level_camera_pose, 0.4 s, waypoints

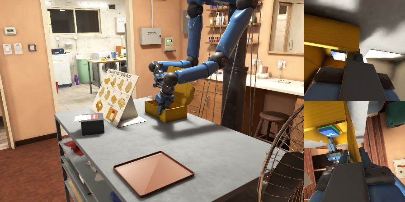R 100 330 1496, 41 53 -74, 87 0 49, 37. L 38 424 1311, -23 89 38, -85 0 -52, 7. Base. Camera 1316, -1 26 96, 100 3 0
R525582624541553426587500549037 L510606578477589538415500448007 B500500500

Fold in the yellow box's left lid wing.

R524583624541553426587500549000 L509606578476589539415500447028
